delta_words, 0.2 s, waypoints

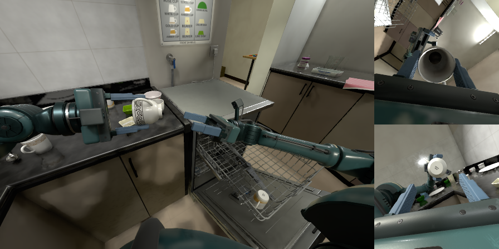R 13 201 286, -93 -35 -12, -22 26 94, 86. L -114 165 270, 89 16 43, -8 -87 48, 63. Base. Head -14 37. Camera 1225, 0 60 80, 100 0 0

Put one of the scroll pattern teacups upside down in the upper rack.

R left 23 up 4 near 2 tipleft 2 L right 16 away 2 tipnear 1 ccw 1 tipright 2 close 6 B500500500 E501500
